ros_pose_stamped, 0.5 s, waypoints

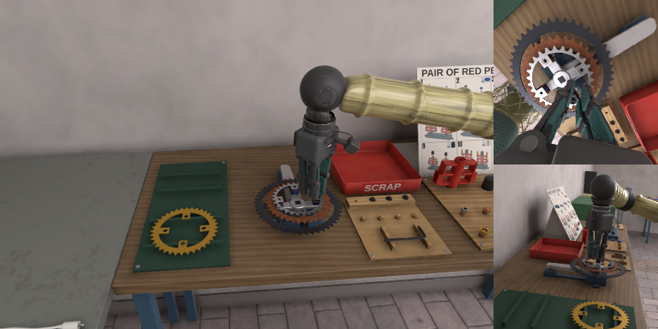R 681 -62 94, 1 0 -100, 53 -85 0, 15. Camera 119 229 558, 81 -20 -55, -25 -97 -2
pose: {position: {x: 0.6814, y: -0.0617, z: 0.0941}, orientation: {x: 0.962, y: 0.274, z: 0.003, w: 0.001}}
gripper: {position: 0.0148}

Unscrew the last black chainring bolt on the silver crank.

pose: {position: {x: 0.6820, y: -0.0753, z: 0.0948}, orientation: {x: 0.974, y: -0.225, z: 0.001, w: -0.002}}
